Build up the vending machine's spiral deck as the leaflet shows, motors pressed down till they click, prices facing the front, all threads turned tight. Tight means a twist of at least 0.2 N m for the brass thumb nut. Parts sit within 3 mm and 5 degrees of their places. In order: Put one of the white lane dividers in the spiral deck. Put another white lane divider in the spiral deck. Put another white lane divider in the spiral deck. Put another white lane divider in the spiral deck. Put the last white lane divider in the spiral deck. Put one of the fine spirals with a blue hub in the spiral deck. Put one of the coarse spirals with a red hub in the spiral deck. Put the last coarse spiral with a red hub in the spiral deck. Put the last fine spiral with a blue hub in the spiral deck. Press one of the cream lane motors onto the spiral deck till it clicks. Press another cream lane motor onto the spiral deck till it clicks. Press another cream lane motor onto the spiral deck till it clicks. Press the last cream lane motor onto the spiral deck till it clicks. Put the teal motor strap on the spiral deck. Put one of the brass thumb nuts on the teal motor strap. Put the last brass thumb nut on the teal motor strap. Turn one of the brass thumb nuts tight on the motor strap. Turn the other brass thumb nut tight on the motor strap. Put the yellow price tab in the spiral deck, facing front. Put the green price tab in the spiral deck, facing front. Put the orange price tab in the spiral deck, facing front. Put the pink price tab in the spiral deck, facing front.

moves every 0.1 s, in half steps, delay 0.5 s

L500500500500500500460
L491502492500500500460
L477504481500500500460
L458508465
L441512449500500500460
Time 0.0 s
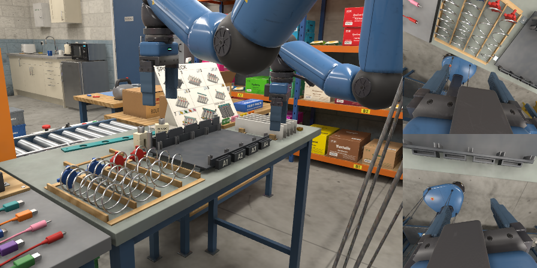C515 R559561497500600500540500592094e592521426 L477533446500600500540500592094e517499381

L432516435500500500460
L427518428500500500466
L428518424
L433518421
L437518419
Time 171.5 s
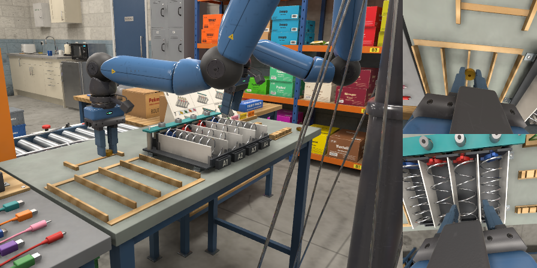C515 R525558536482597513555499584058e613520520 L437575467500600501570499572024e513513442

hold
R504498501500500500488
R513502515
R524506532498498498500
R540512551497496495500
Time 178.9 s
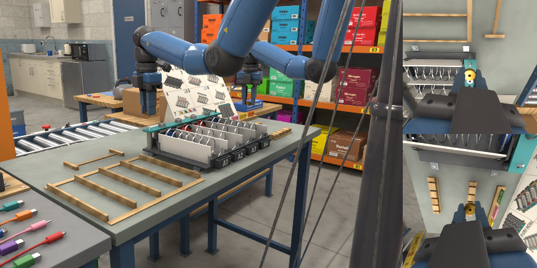C515 R546560590500600500404500528025e597519531 L459556518501600500435500576024e515508462

R434488492500448502500
R448494495500460502500
R470502498500476500500
R488506498500490500500
R496504499
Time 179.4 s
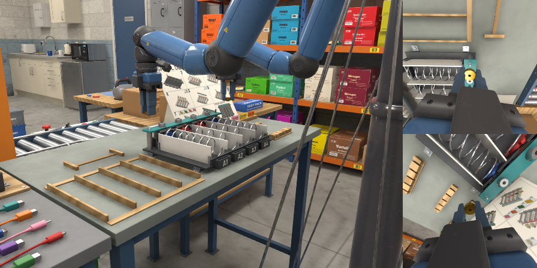C515 R524556588500600500405500470025e584516539 L459556518501600500436500576024e515508462

hold
hold
hold
hold
hold
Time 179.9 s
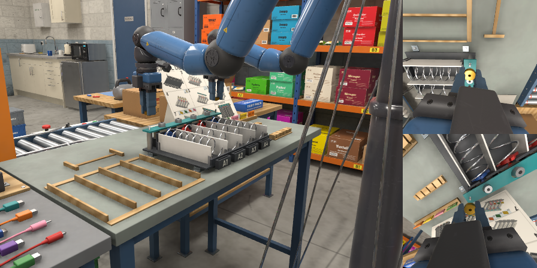C515 R516556587500600500413500451025e579514541 L459556518501600500436500576024e515508462

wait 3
R502500500500498500500 L502500502
hold
L500498500
hold
hold
R502508498 L500510500
R500520498 L500522500500500502500
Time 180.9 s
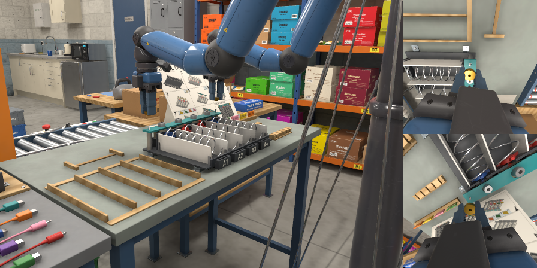C515 R517556587500600500413500450025e579514541 L459557518501600500436500576024e515508462

R500528498 L500528498
R500530498 L500532498
R500526500502500502500 L500526498
R500518500 L500518498
R500512498 L500512498
R500508498 L500510500
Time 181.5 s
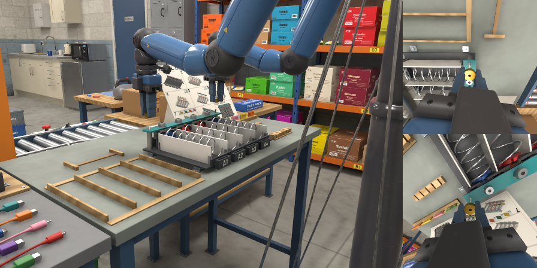C515 R517560587500600500413500450025e580515540 L459560518500600500436500576024e516508462

R500504500
R500502500 L500500500
hold
hold
hold
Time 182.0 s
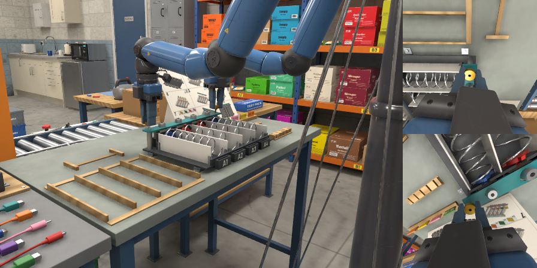C515 R517565587499600500413499450025e581515539 L459565518500600500436500576024e516509462

R502502500 L500504500
R502508500 L500508500
R500508500 L500508500
R500506500500508500500 L500504500500506500500
R500502500500546500500 L500502500500534500500
R502500500500586500500 L500500500500566500500
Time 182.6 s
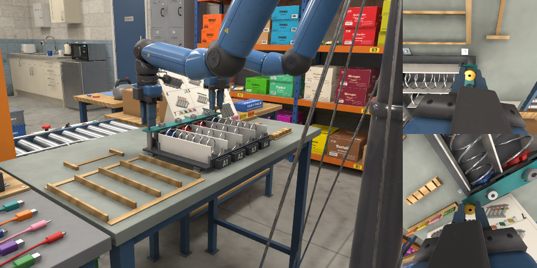C515 R517566587499600500413499450025e581515539 L459566518500600500436500576024e516509462

R502500500500604500500 L500500500500582500500
R502500500500606500500 L500500500500584500500
R502500500500608500500 L500500498500582500500
R502498500500608500500 L500500498500582500500
R502498500500608500500 L500500498500584500500
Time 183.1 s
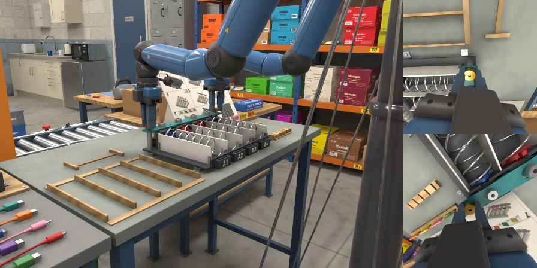C515 R516568587499600500404499472025e581515539 L459567518500600500450500587024e516509462

R504498501500608500500 L500500498500584500500
R502498500500608500500 L500500498500582500500
R502498500500606500500 L500500498500582500500
R502498500500606500500 L500500498500584500500
R502498500500608500500 L500500498500584500500
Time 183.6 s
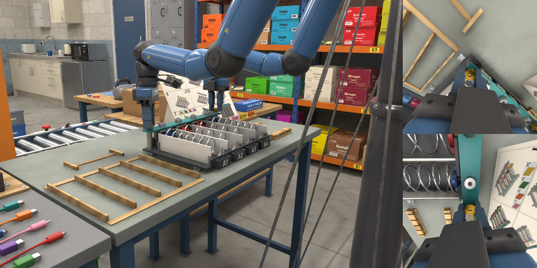C515 R516568587500600501425499566025e581515539 L459568518500600500526500596024e516509462

R502498498500608500500 L500500498500584500500
R502498498500608500500 L500500498500584500500
R502498498500608500500 L500500498500584500500
R502498498500606500500 L498500498500582500500
R502498498500606500500 L498500498500582500500
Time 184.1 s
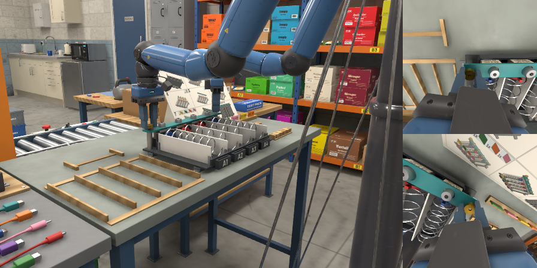C515 R516568587500600500516500599024e580515539 L459568518500600500587500549024e516509462

R502498498500608500500 L498500498500584500500
R502498498500608500500 L498500498500584500500
R502498498500608500500 L498500498500582500500
R502498498500608500500 L498500498500582500500
R502498498500608500500 L498500498500584500500
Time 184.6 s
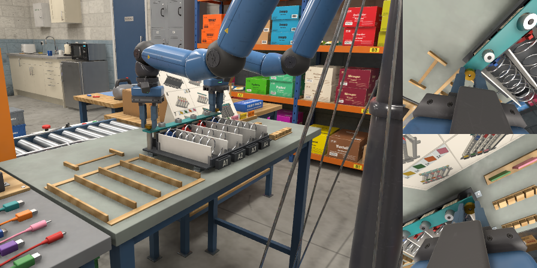C515 R516568587501600500592500539024e580515540 L459568518500600500596500473024e516509462

R502498498500608500500 L498500498500584500500
R502498498500608500500 L498500498500584502500
R502498498500608500500 L498500498500584502500
R502498498500606500500 L498500498500584500500
R502498498500606500500 L498500500500582500500
